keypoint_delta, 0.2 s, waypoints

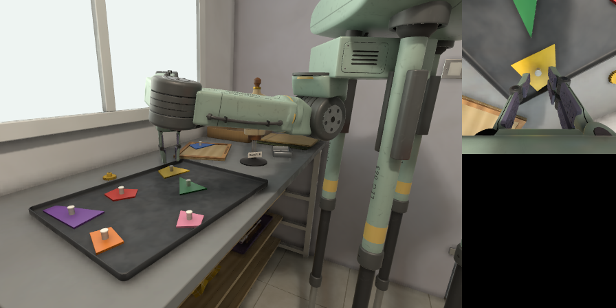R -203 256 858, 0 100 0, -92 0 -38, 33. Base. Camera 319, 1 27 96, 100 -2 0

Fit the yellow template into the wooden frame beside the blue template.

R501509501501499499501499499 B500500500
